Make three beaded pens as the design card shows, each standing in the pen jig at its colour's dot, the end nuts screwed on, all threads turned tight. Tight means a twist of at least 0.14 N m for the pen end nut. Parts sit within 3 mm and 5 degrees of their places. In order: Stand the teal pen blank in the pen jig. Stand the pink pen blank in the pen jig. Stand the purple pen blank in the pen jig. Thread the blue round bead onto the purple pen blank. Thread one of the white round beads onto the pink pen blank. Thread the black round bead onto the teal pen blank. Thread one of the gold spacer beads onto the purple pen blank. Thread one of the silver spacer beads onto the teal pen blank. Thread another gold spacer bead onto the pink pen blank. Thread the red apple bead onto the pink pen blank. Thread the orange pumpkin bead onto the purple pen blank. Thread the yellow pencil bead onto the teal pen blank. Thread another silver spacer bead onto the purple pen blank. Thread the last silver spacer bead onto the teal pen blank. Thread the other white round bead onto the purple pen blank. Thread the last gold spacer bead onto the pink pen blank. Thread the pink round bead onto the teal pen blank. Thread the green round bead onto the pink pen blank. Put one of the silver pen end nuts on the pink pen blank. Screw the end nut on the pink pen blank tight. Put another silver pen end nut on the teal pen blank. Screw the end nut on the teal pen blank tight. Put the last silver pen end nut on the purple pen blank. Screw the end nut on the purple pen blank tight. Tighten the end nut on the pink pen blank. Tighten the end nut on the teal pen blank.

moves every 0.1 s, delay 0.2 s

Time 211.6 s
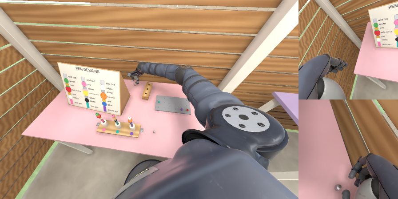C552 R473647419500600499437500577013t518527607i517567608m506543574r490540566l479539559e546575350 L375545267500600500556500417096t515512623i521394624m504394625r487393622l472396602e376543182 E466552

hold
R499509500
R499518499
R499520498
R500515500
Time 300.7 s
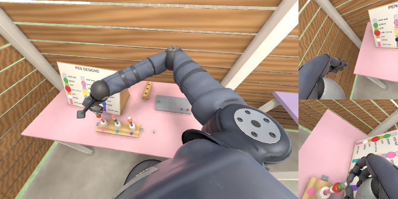C552 R433615324499600500406499535000t514536606i519557608m507545563r490543556l478542551e529554351 L375544267500600500556500417096t515512623i521394624m504394625r487393622l472396602e376542182 E466552

R501501497500518499500
R501500496500524500500t504519487i504481487
R500500496500527500500
R499501496500528499500i504480486e474502491
R499501496500526499500t505521484i505479484
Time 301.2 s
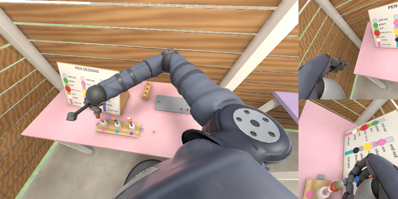C552 R434615324499600500424500565000t517542604i520551606m507545563r490543556l478542551e522557349 L375544267500600500556500417096t515512623i521394624m504394625r487393622l472396602e376542182 E466552

R499501497501520499500t505522484
R499501497501512499500
R499501497500505499500i505479483
Rt505523483
hold
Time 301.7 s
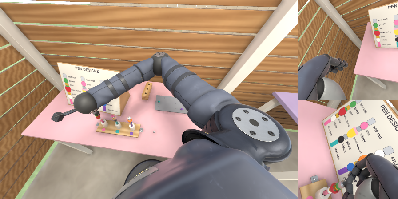C552 R434615324500600500447500585000t517542605i519551607m507545563r490543556l478542551e515558346 L375544267500600500556500417096t515512623i521394624m504394625r487393622l472396602e376542182 E466552

R500500500500500500500t505523482
Rt505522483i505479483
Rt505521484i505480484
R499501498
Rr500500501
R500500500500500500500
Rt505521483
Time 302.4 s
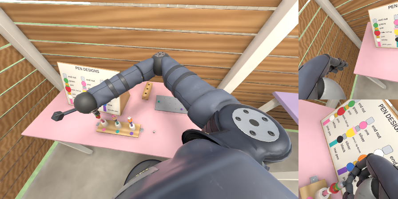C552 R434615324499600500448499585000t517542606i519551607m507545563r490543556l478542551e515558347 L375544267500600500556500417096t515512623i521394624m504394625r487393622l472396602e376542182 E466552

Rt505520484i505481484
Ri505482484l500500501
R500500500500500500500t504519483
Rt505520482i506482483
Ri506482482r500500499l501500500
Rt505519482
R500500499i506483483
R499501496500499499500t503511489i504491490m500500502r500499502l501499501
R498502494500497499500t501497498i501506499m500499504r500499503l501497503
R497502495500488499500t500485501i499517502m500497508r500498508l501498507
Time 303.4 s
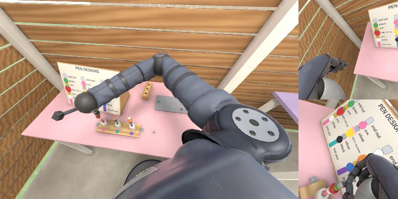C552 R434615324499600500448499585000t517541605i519551606m507545563r490543556l478542551e516558347 L375544267500600500556500417096t515512623i521394624m504394625r487393622l472396602e376542182 E466552

R497501496500476499500t500482504i499518504m500499509r500498507
R498500497500462500500i498512503l500500505e527494510
R499500500500453500500t501494502i499503501m500501504r500499503l500500502
R500499502500453500500t501501499i500499500e529489509
R500500502500456500500t500503499i500498500l500500501e520484506
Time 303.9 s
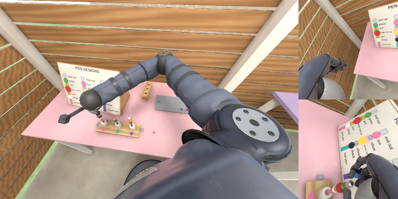C552 R433616322500600500423500563015t517526606i518568608m507543573r490540564l479539558e522557349 L375544267500600500556500417096t515512623i521394624m504394625r487393622l472396602e376542182 E466552

R499499501499459500500t500503499i500498500
R498499501499462501500t500502500
R498499500499464501500i500498500
R498499500500464501500t501502500
R498499500500463501500e493525497
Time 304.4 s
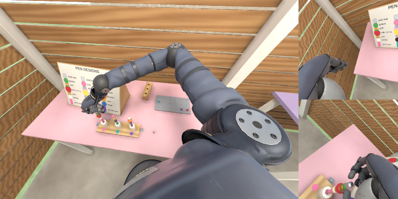C552 R433616323501600500402501483012t517528606i518566608m507543574r490540566l479539560e531552352 L375545267500600500556500417096t515512623i521394624m504394625r487393622l472396602e376542182 E466552

R498500500500463500500e487539493
R499500499499465500500t500500501e483535491
R499500498500468500500t500501501i500499500
R499500498500477500500
R500500499500489500500
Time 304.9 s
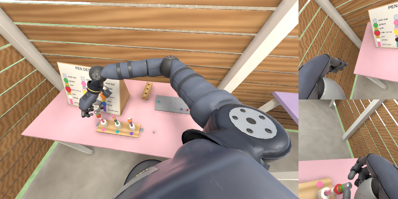C552 R432615322500600499432500426009t518530606i518564608m507543574r490540566l479539560e523565348 L375544267500600500556500417096t515512623i521394624m504394625r487393622l472396602e376542182 E466552

hold
hold
hold
hold
R498500501
